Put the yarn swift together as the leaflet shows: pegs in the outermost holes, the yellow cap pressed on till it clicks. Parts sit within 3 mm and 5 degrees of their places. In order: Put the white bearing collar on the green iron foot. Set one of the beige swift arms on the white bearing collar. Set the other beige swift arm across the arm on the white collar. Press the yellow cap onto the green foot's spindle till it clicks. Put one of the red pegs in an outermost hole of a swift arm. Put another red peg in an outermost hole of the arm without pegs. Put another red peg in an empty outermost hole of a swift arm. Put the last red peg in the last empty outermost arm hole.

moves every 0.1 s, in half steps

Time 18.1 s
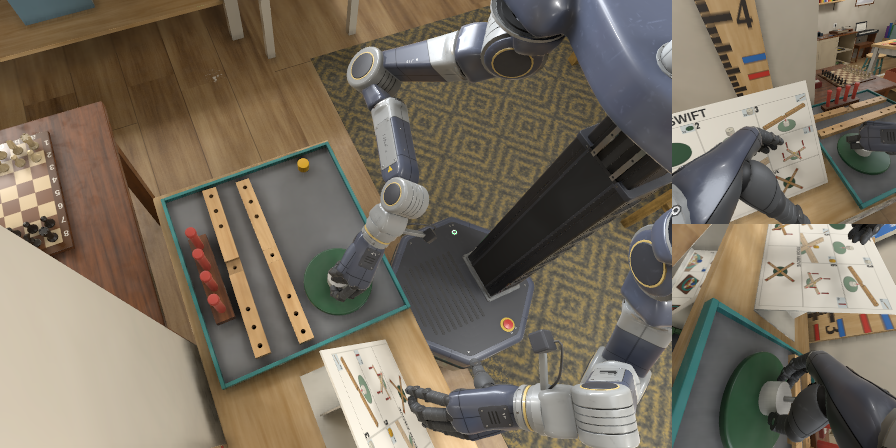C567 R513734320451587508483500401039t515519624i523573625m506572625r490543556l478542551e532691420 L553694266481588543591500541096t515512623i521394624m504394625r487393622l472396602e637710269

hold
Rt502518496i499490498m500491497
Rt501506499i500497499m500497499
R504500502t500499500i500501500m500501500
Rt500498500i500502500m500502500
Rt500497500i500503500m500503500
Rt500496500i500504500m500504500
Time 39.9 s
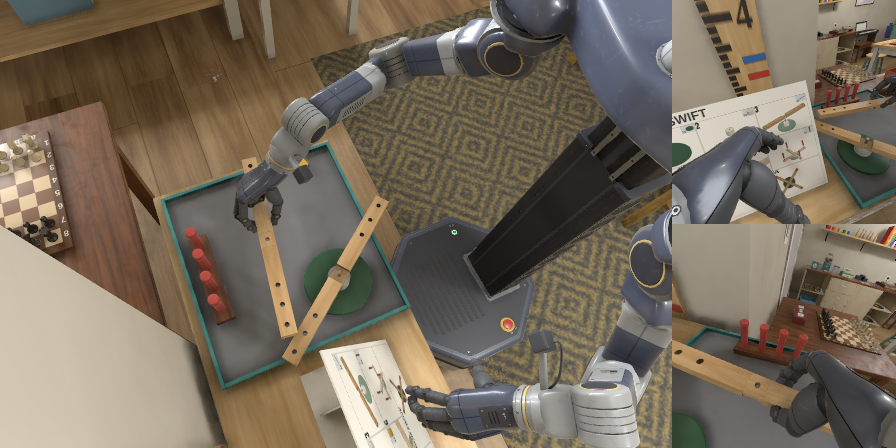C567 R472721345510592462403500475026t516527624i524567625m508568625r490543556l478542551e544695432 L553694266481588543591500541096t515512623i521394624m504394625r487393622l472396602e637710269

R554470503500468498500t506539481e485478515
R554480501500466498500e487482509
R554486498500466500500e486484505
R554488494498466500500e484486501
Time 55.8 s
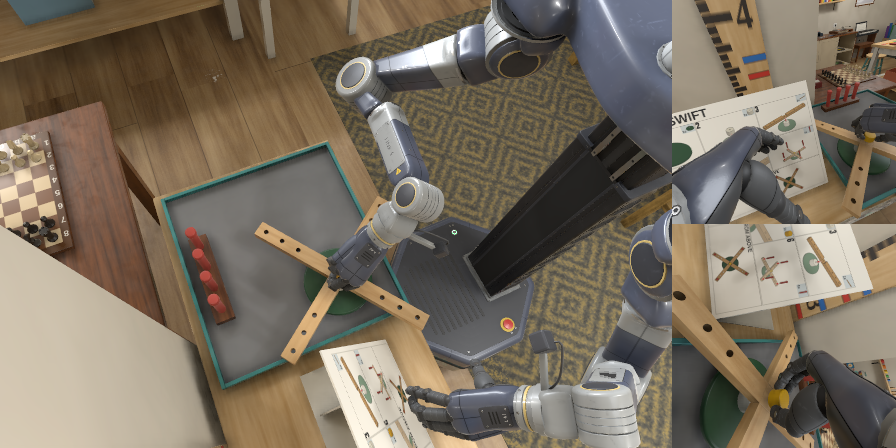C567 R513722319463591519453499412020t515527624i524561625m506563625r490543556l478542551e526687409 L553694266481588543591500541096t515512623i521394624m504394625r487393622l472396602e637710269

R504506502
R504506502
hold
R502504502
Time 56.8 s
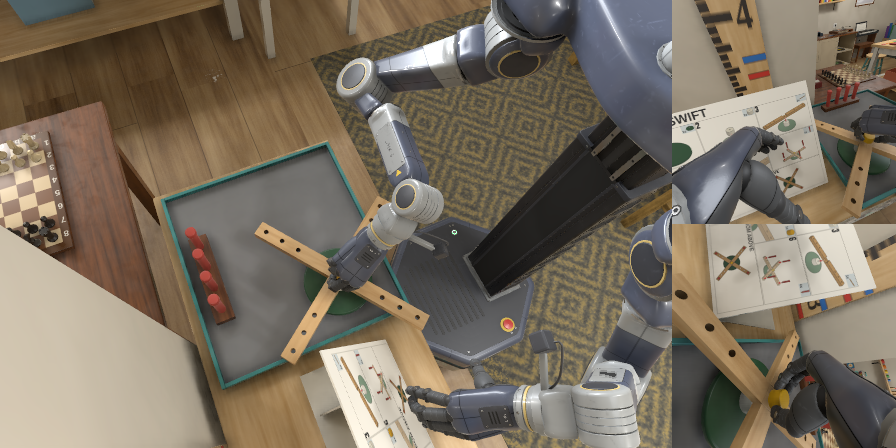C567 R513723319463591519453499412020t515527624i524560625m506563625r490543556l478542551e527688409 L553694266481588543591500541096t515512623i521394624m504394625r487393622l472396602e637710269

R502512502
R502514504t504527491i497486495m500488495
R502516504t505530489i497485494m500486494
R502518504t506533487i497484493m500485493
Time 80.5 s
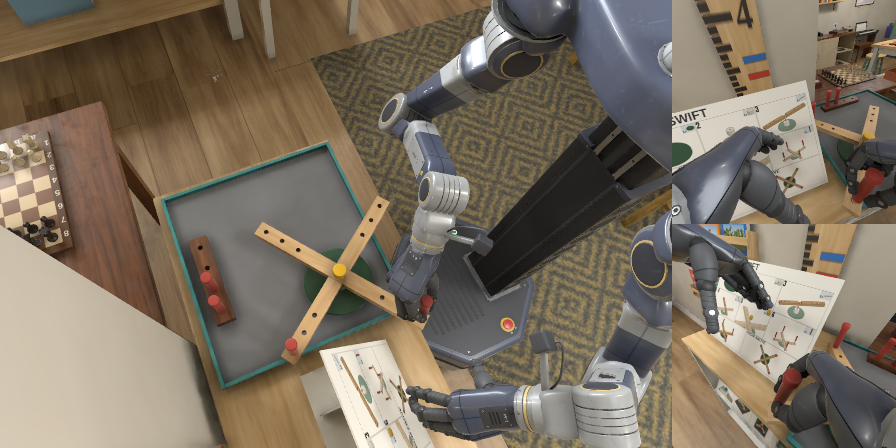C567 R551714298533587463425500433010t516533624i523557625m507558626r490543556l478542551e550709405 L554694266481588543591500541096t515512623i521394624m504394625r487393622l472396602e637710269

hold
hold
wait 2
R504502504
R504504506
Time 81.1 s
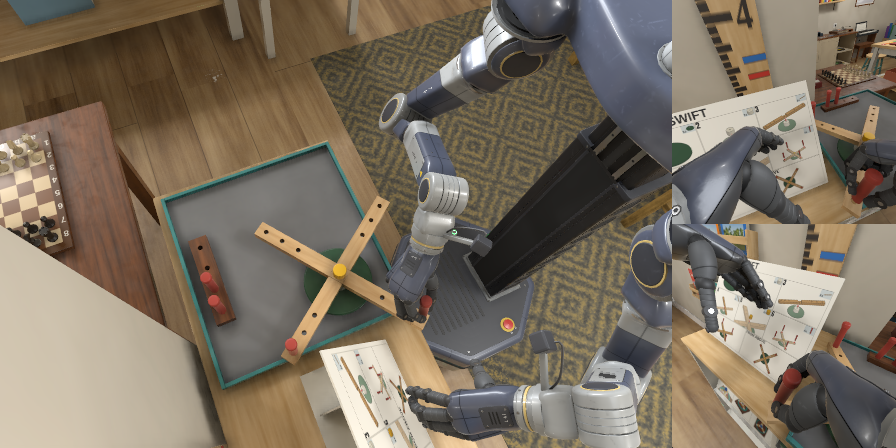C567 R551715298533587463425500433010t516533624i523557625m507558626r490543556l478542551e551709405 L553694266481588543591500541096t515512623i521394624m504394625r487393622l472396602e637710269

hold
hold
hold
R502504504502500502500m498487493
R502504502504500506500
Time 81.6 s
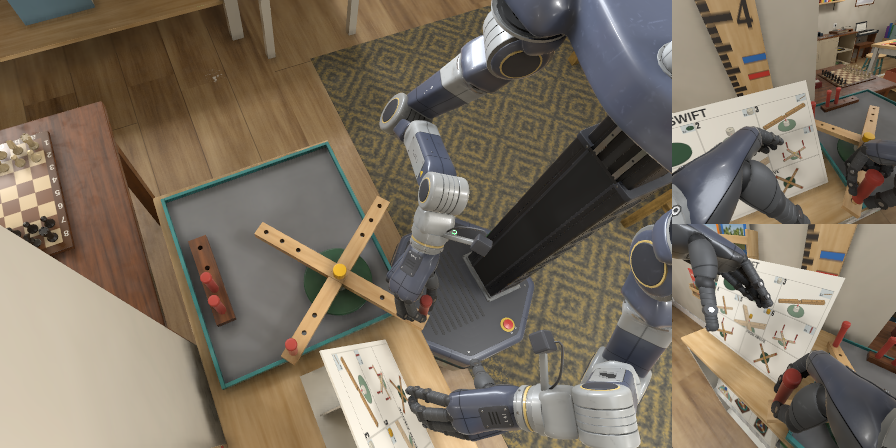C567 R551715298533587463425500433010t516533624i523557625m507558626r490543556l478542551e551709405 L553694266481588543591500541096t515512623i521394624m504394625r487393622l472396602e637710269

R504506502507500509500i500496499
R506506500511500513500
R506508500511500513500
R504508500509500511500
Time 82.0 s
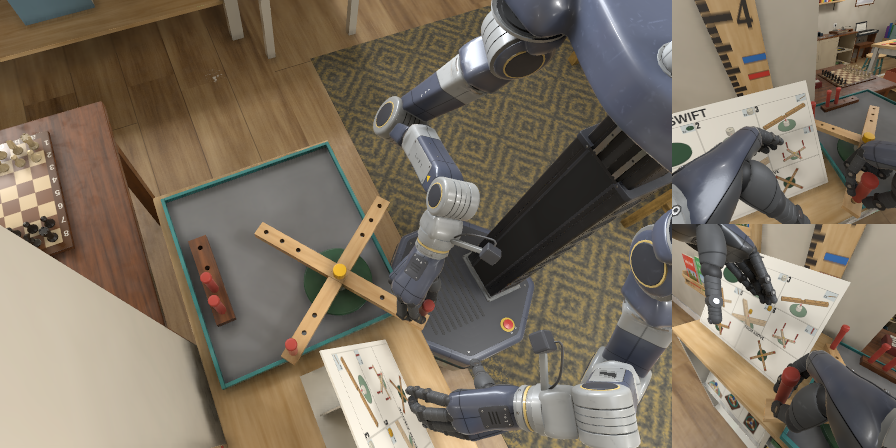C567 R551716298525592469425498434010t516533624i524557625m505558625r490543556l478542551e547707401 L553694266481588543591500541096t515512623i521394624m504394625r487393622l472396602e637710269

R504508502
R504510504
R502510504
Rt498515495m500488494
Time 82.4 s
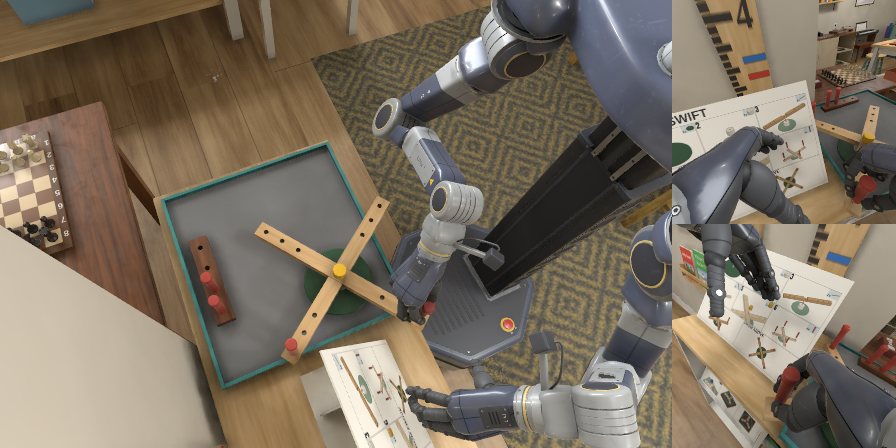C567 R551717298523593471425498434010t516533624i524557625m505558625r490543556l478542551e547707400 L553694266481588543591500541096t515512623i521394624m504394625r487393622l472396602e637710269

R502504502
R504504500
R506504501
R504504506
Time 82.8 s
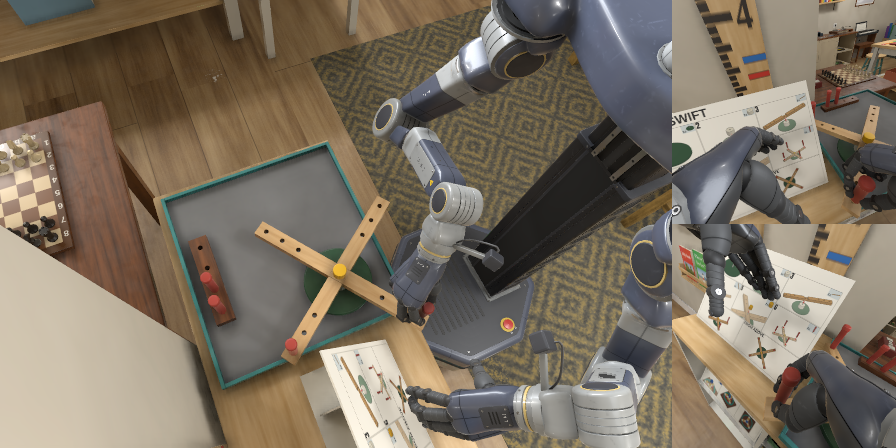C567 R551718298523593471425498434010t516533624i524557625m505558625r490543556l478542551e547707400 L553694266481588543591500541096t515512623i521394624m504394625r487393622l472396602e637710269

hold
R500502506
R500504504
R502506502
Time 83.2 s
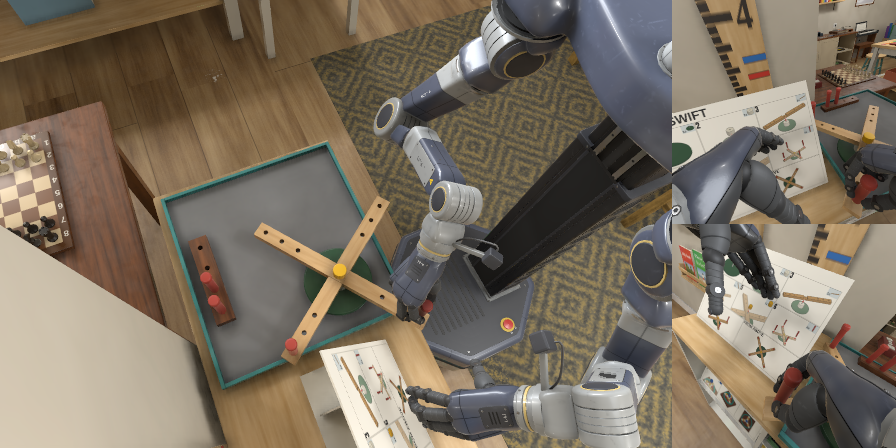C567 R551718298523593471425498434010t516533624i524556625m505558625r490543556l478542551e547707401 L553694266481588543591500541096t515512623i521394624m504394625r487393622l472396602e637710269

R504508502
R504510502
R502512502
R504512504
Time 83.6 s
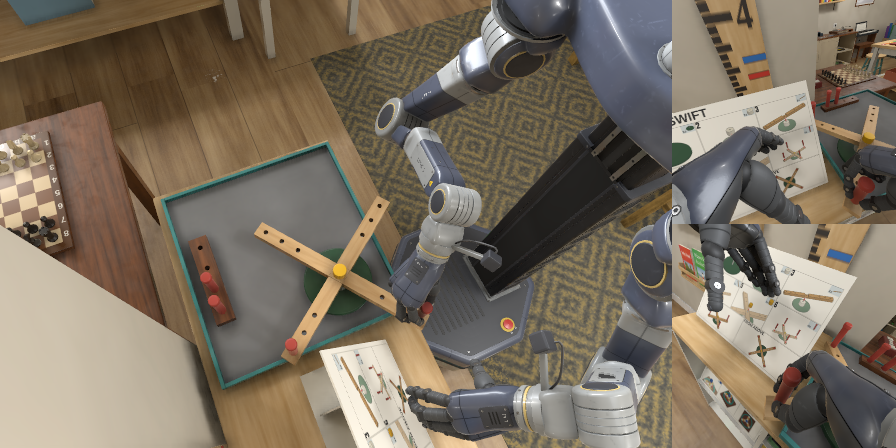C567 R551720298523593471425498434010t516533624i524556625m505558625r490543556l478542551e548708401 L553694266481588543591500541096t515512623i521394624m504394625r487393622l472396602e637710269

R504512504
R502512504
R502508504
hold
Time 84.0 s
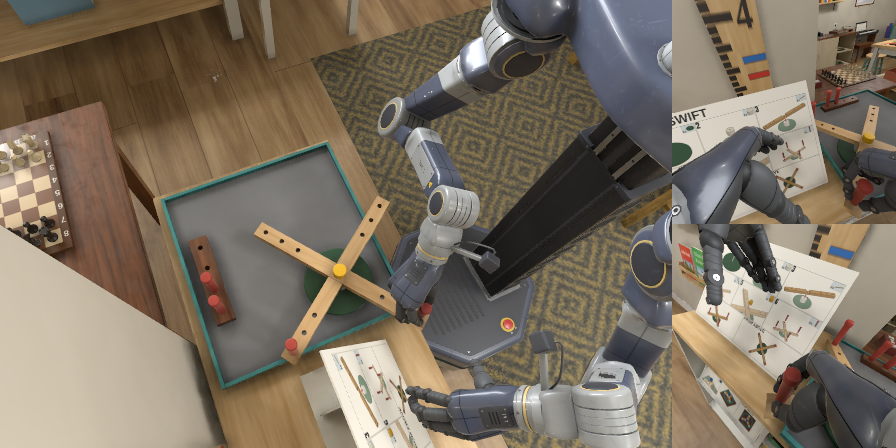C567 R551722298523593471425498434010t516533624i524556625m505558625r490543556l478542551e550709402 L553694266481588543591500541096t515512623i521394624m504394625r487393622l472396602e637710269

hold
Rt499508498i499498499m500494497
Rt501500500i500499500m500499500
Rt500499500i500502500m500501500
Rt500498500i500503500m500503500
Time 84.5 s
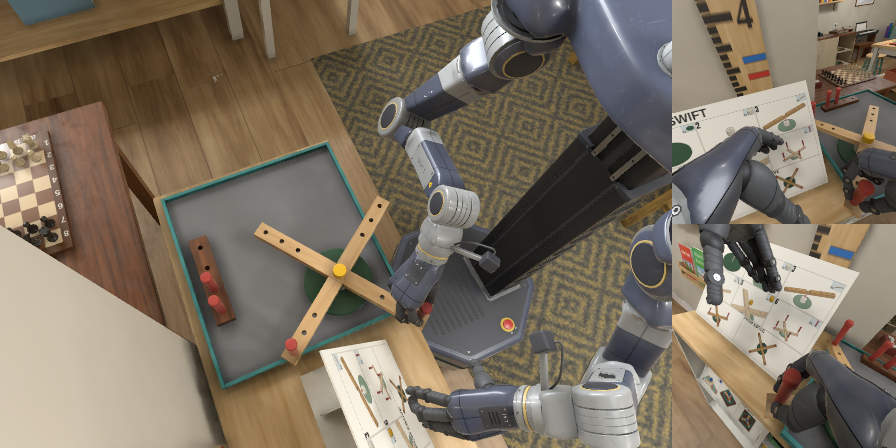C567 R551722298523593471425498434012t517531624i524557625m505559625r490543556l478542551e550709402 L553694266481588543591500541096t515512623i521394624m504394625r487393622l472396602e637710269

Rt499497500i500504500m500504500
Rt499493500i500510500m500509500r500499502l500499501
R502502502t499494500r500496504l501497503
Rt499497500m501505500r500499505l500499504e480488496
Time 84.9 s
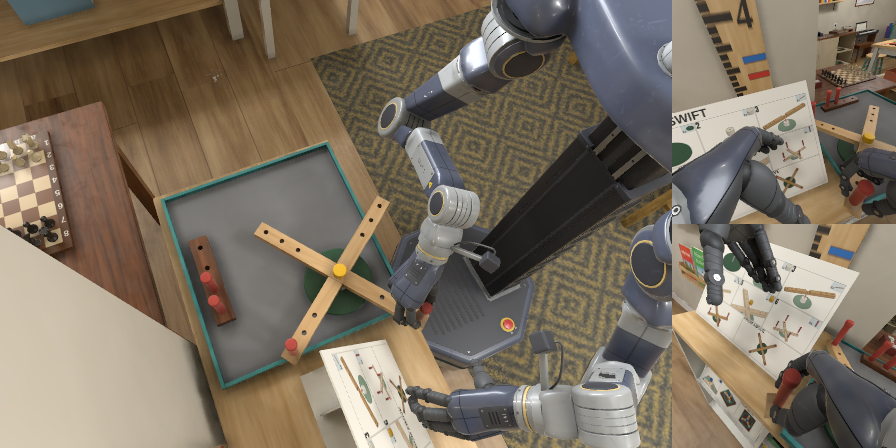C567 R551722298523593471425498434023t516527624i524564625m505565625r490543556l478541551e550709402 L553694266481588543591500541096t515512623i521394624m504394625r487393622l472396602e637710269

Rr500499503l500499503
Rr500500506l500501504
R504500504l501499505
R503492508r500499505
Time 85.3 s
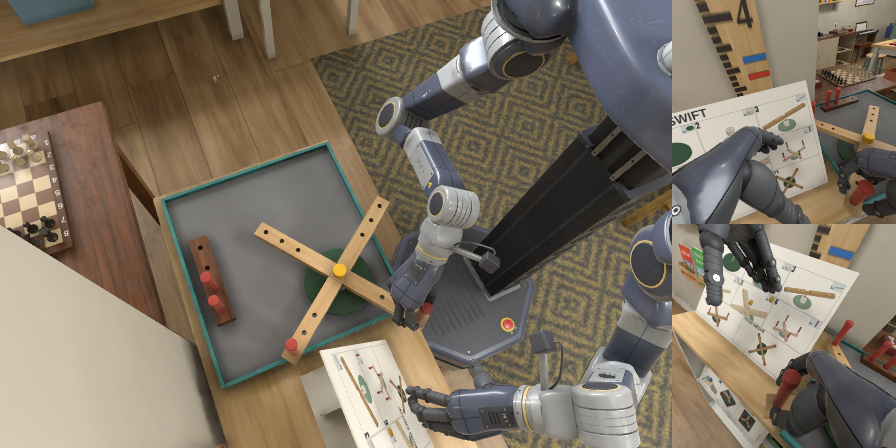C567 R551721298523593471425498434028t515525624i524568625m506568625r490540564l478540557e549708402 L553694266481588543591500541096t515512623i521394624m504394625r487393622l472396602e637710269

R497478512m500501500r500500502
R491456517
R486440523
R480432528
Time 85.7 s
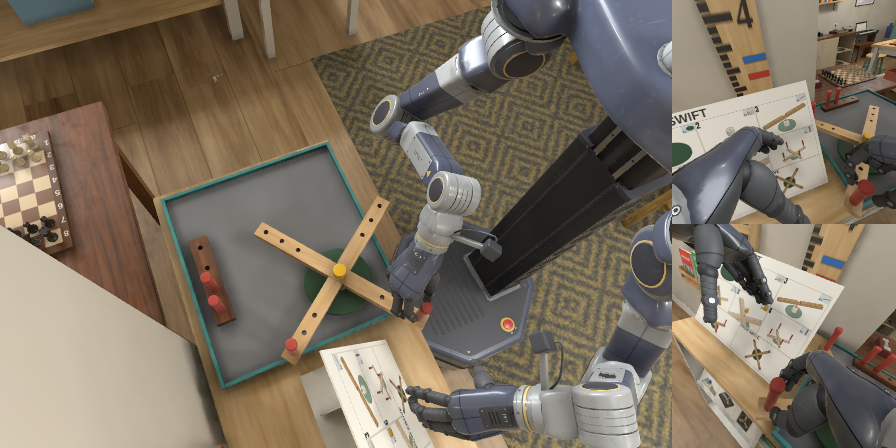C567 R549714301523593471425498434029t515525624i524568625m506569625r490540566l479539559e544706401 L553694266481588543591500541096t515512623i521394624m504394625r487393622l472396602e637710269

R472432528500502502500e449462494
R450448528500508500500
R426468528498514498500
R410486528498520498500
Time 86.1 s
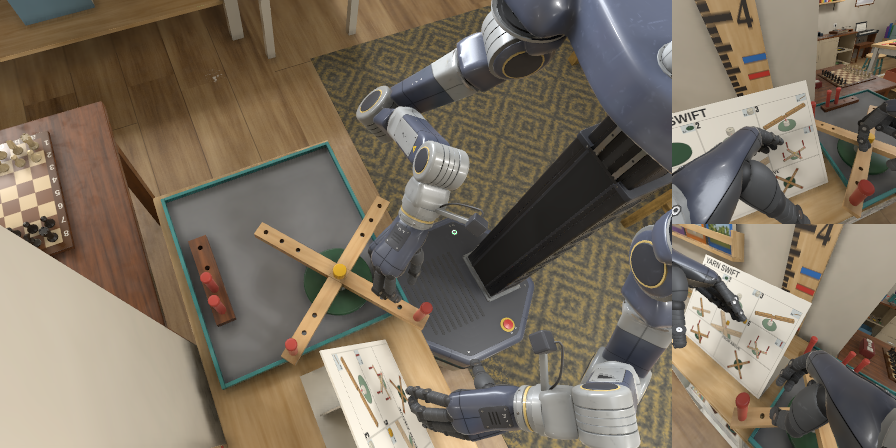C567 R537700307521593469421498438029t515525624i524568625m506569625r490540566l479539559e538700403 L553694266481588543591500541096t515512623i521394624m504394625r487393622l472396602e637710269

R404498526496526498500
R404502526496530498500e496492522
R404502524496530498500e489488517
R404502524496528498500e489488509
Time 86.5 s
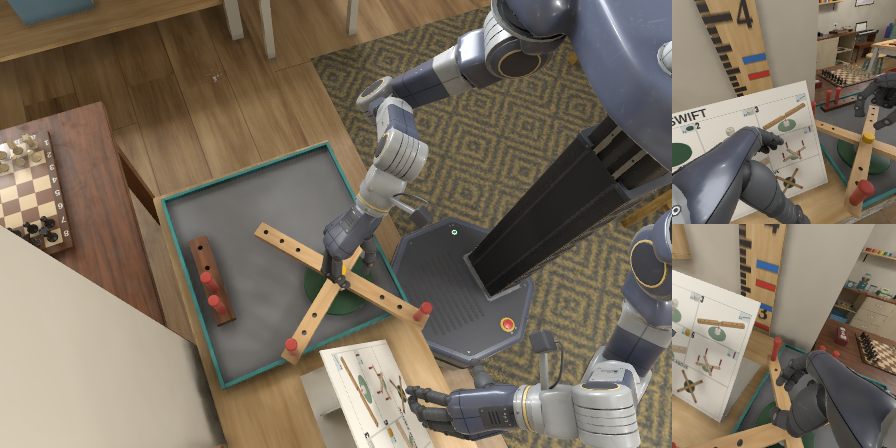C567 R515699312516591462410498456029t515525624i524568625m506569625r490540566l479539559e538700408 L553694266481588543591500541096t515512623i521394624m504394625r487393622l472396602e637710270

R404502524494528499500e486490505
R404502526494530500500e484486499
R404502524496530500500e480482496
R404502524496528498500
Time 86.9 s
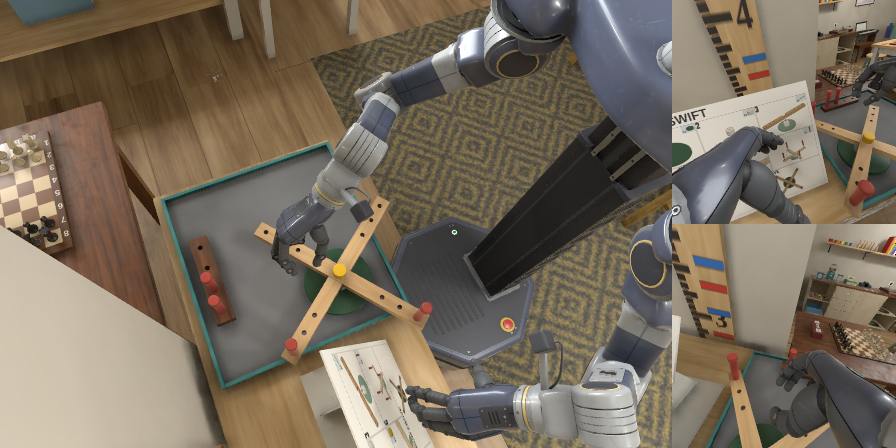C567 R492700316508590456403498477029t515525624i524568625m506569625r490540566l479539559e536698410 L553694266481588543591500541096t515512623i521394624m504394625r487393622l472396602e637710269

R406504524496528498500
R406506524494530499500
R406510524494530499500
R406514524496528500500e470472480
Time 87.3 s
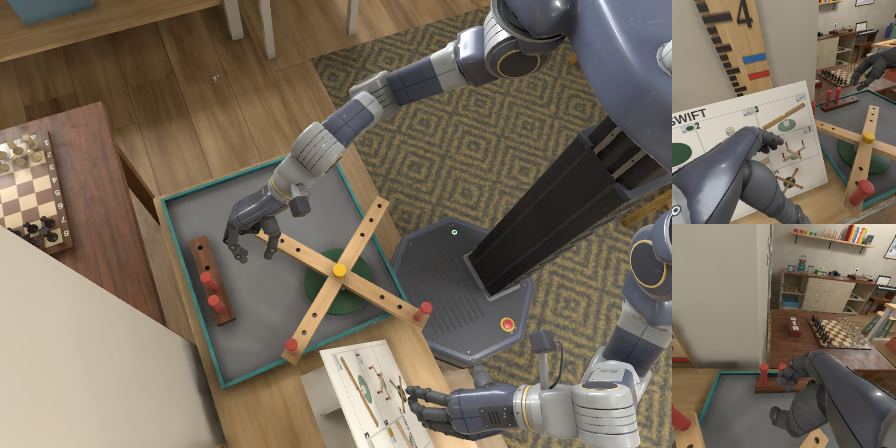C567 R469701321500588452400500499029t515525624i524568625m506569625r490540566l479539559e533695408 L553694266481588543591500541096t515512623i521394624m504394625r487393622l472396602e637710270

R409520522496524500500e468470481
R419530517496518500500e474474476
R435538509498510500500
R462536503500504502500
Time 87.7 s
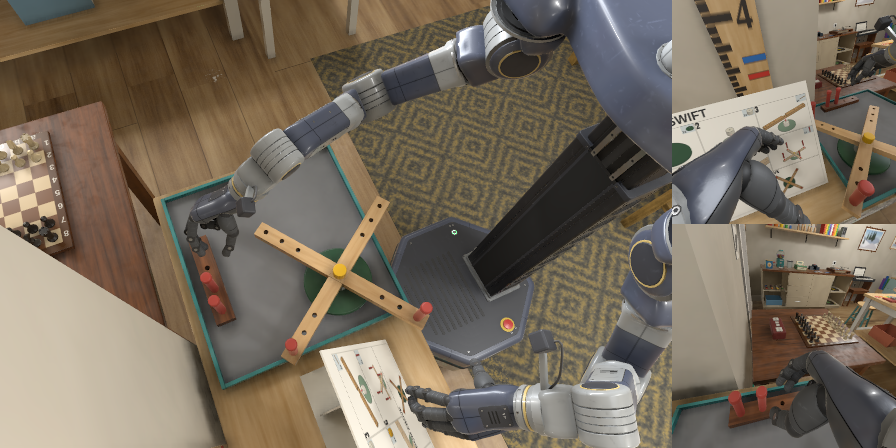C567 R450707324494587450401501513029t515525624i524568625m506569625r490540566l479539559e529691406 L553694266481588543591500541096t515512623i521394624m504394625r487393622l472396602e637710270

R486528497
R500516496
hold
hold
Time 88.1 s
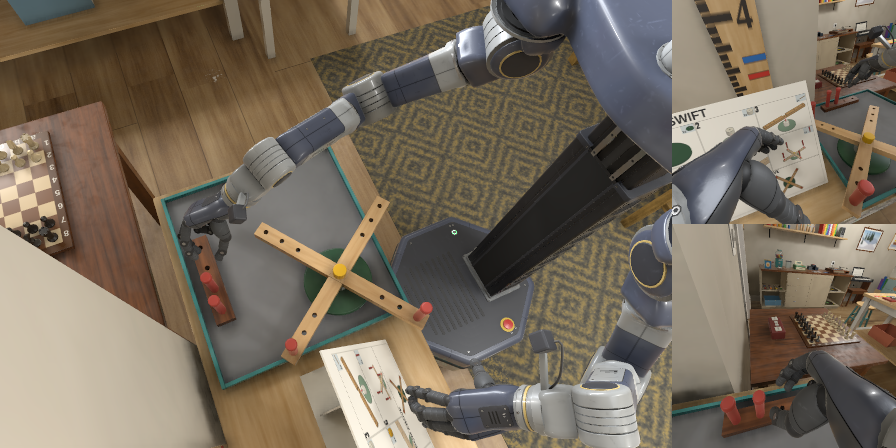C567 R448711324493587451401500513029t515525624i524568625m506569625r490540566l479539559e529692405 L553694266481588543591500541096t515512623i521394624m504394625r487393622l472396602e637710270

hold
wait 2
R504500500
hold
hold
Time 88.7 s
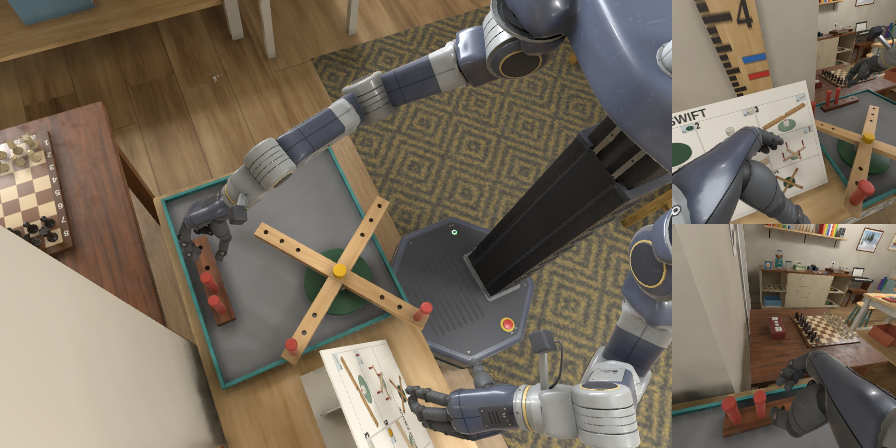C567 R448711323493587451401500513029t515525624i524568625m506569625r490540566l479539559e529692405 L553694266481588543591500541096t515512623i521394624m504394625r487393622l472396602e637710270

R504500502
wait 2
R504510498
R503524492
R503544486
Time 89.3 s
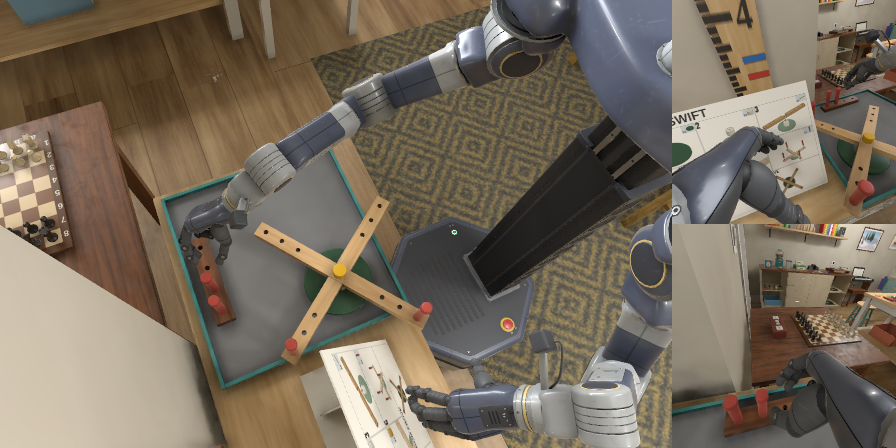C567 R448714322493587451401500513029t515525624i524568625m506569625r490540566l479539559e529692404 L553694266481588543591500541096t515512623i521394624m504394625r487393622l472396602e637710270

R502558480
R502562478
R502560478
R503548484500500500500e487486469
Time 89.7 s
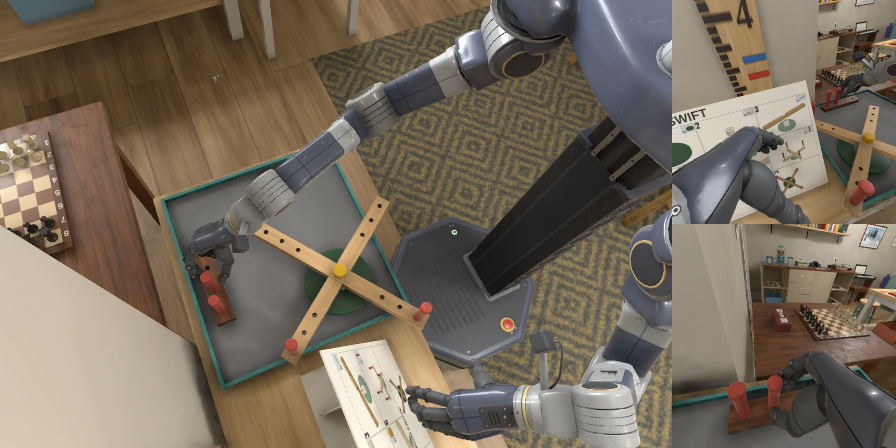C567 R447726317493587451401500513029t515525624i524568625m506569625r490540566l479539559e532695400 L553694266481588543591500541096t515512623i521394624m504394625r487393622l472396602e637710270

R503536488t500504500i499496500m500496500
R501526494t500505500i499495500m500495500
R504520496t500505500m500495500
R506512498t500504500i500495500m500495500
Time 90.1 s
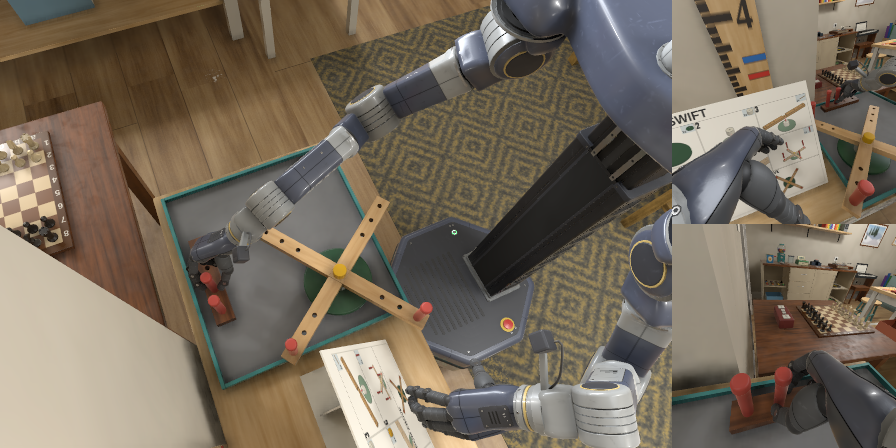C567 R447732314493587451401500513020t515529624i523564625m506565625r490540566l479539559e532695398 L553694266481588543591500541096t515512623i521394624m504394625r487393622l472396602e637710270

Rt500504500i500495500m500495500
Rt500504500i500495500m500495500
Rt500504500i500495500m500494500
Rt500503499i500499499m500498499
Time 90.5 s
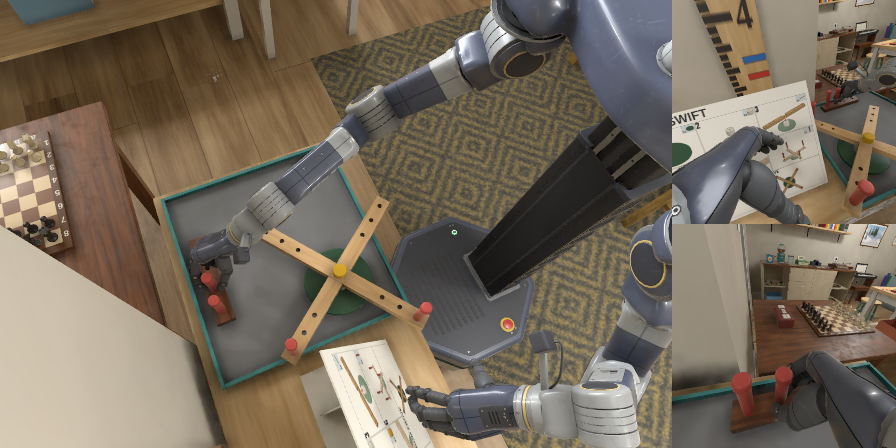C567 R447732314493587451401500513013t515532625i524559626m506560626r490540566l479539559e532695398 L553694266481588543591500541096t515512623i521394624m504394625r487393622l472396602e637710270

Rt501509497i499496498m500496497r500500499l500500499
Rt501516494i499494497m500494496r500500497l501500497
Rt501518494i499493498m500492497
Ri499492498m499492497r500500497
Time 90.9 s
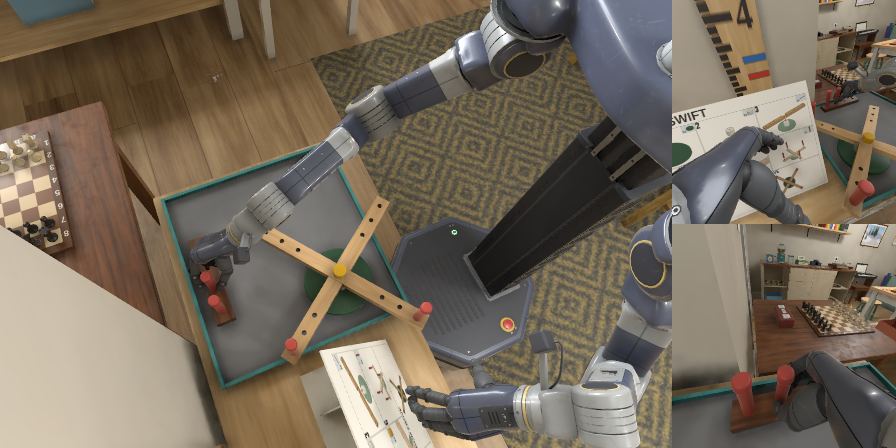C567 R447733314493587451401500513011t515534624i524559625m507560625r490540563l479539557e532695398 L553694266481588543591500541096t515512623i521394624m504394625r487393622l472396602e637710270

Rt501515495r500500497l501500497
R504498504i498492497m499491496
R504488502r500500497
R504474502t502515495r500500497l500500498
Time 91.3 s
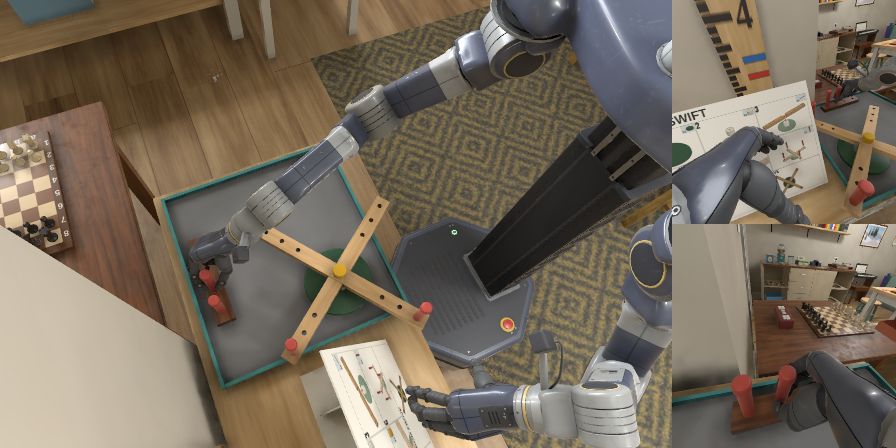C567 R447731314493587451401500513010t515534624i524558625m506560625r490540560l480539554e531694398 L553694266481588543591500541096t515512623i521394624m504394625r487393622l472396602e637710270

R506460505
R511452509
R522452520500498500500r500501498l500501499
R535456533
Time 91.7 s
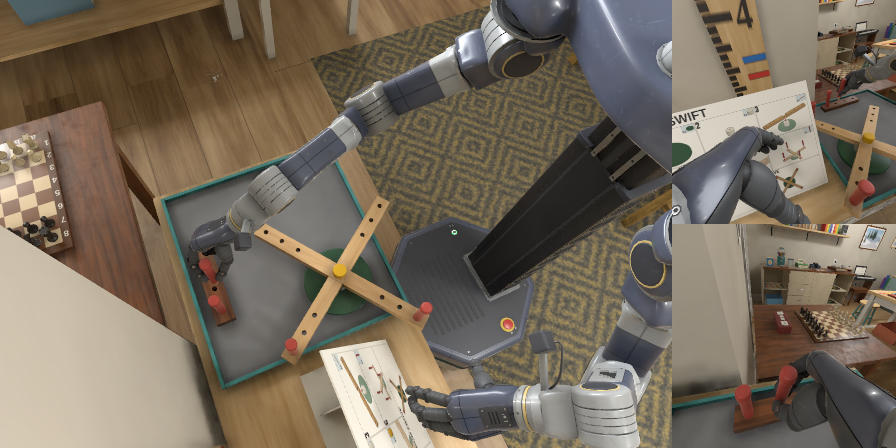C567 R450720317493587451401500513010t515534624i523559625m506560625r491540558l479540552e531694400 L553694266481588543591500541096t515512623i521394624m504394625r487393622l472396602e637710270

R548454550500496500500e503502532
R559450563500494500500e512506543
R568458573500494498500t501515495r499501499l500501499e524516542
R575476576502494498500e535524539
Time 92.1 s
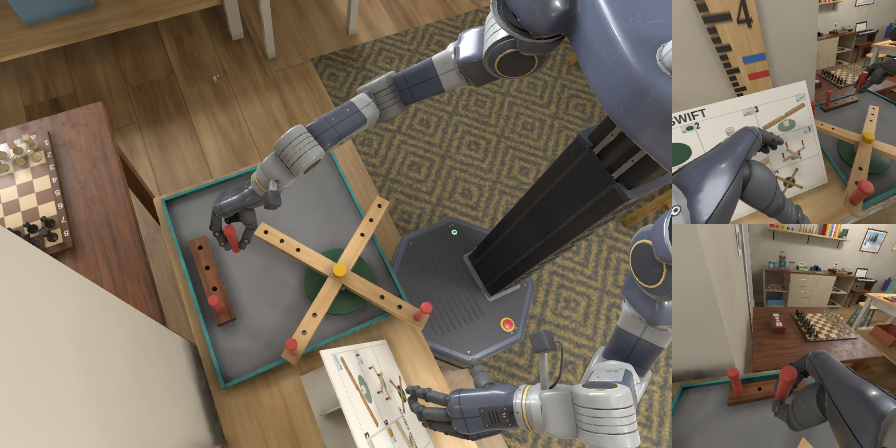C567 R462710331495586450400499510010t515534624i523558625m506560625r490541557l479541552e537699411 L553694266481588543591500541096t515512623i521394624m504394625r487393622l472396602e637710270

R572498572e547528534
R561516563500496498500r500502499l500501499e550528526
R540528541
R520530518
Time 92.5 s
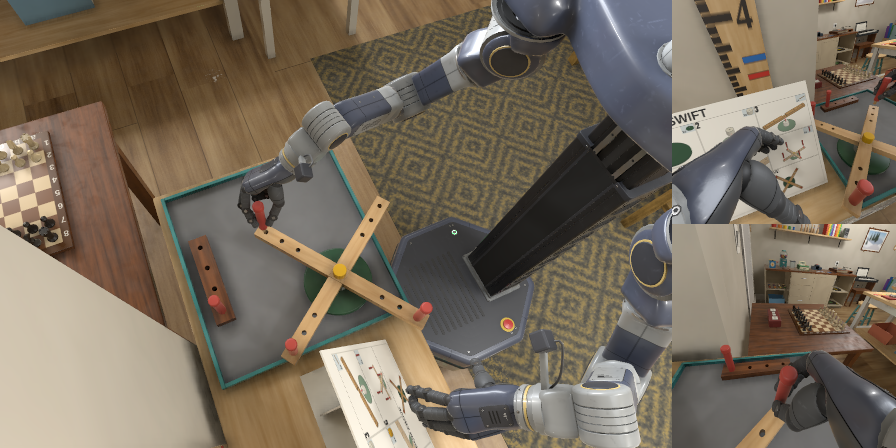C567 R473713342496586450400500508010t515534624i523558625m506560625r490543556l478542551e551707418 L554694266481588543591500541096t515512623i521394624m504394625r487393622l472396602e637710269

R508522505
R504510502502500500500
hold
hold
hold
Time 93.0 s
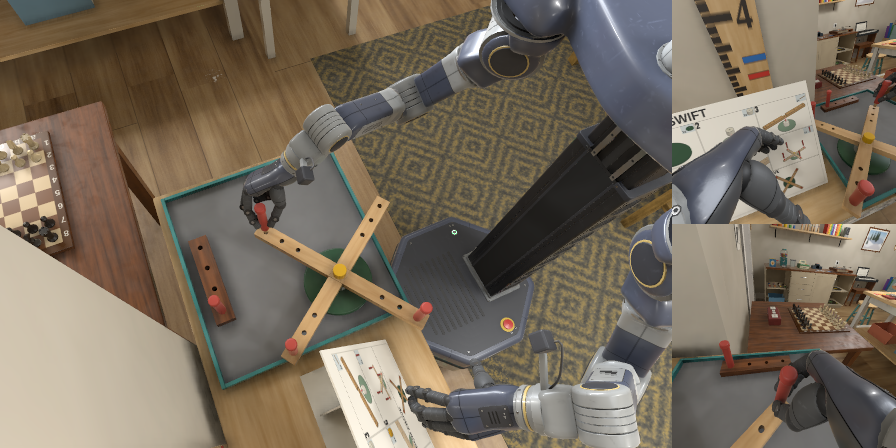C567 R473715343496587451400500508010t515534624i523558625m506560625r490543556l478542550e553708418 L553694266481588543591500541096t515512623i521394624m504394625r487393622l472396602e637710269

R504504502504500502500
R504508500508500503500
R504510500508500503500
R504510500508500503500
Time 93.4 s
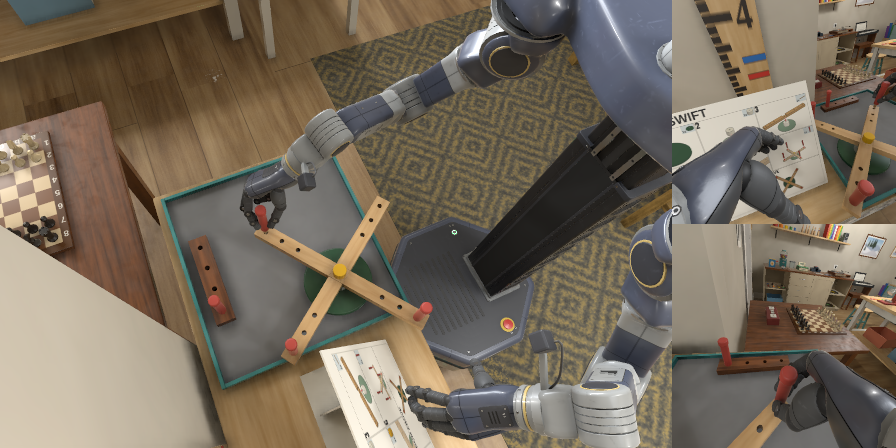C567 R473716342494589455400497508010t515534624i523558625m506560625r490543556l478542550e553708417 L553694266481588543591500541096t515512623i521394624m504394625r487393622l472396602e637710269

R504512500
R502512502
hold
R502504502
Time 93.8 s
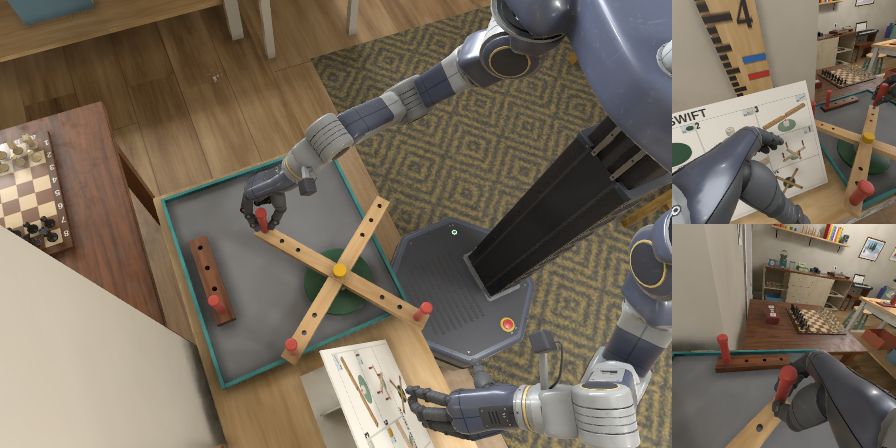C567 R473717342494590456400497508010t515534624i523558625m506560625r490543556l478542550e553708417 L553694266481588543591500541096t515512623i521394624m504394625r487393622l472396602e637710269

hold
R506502501
R506504503
R504504506
hold
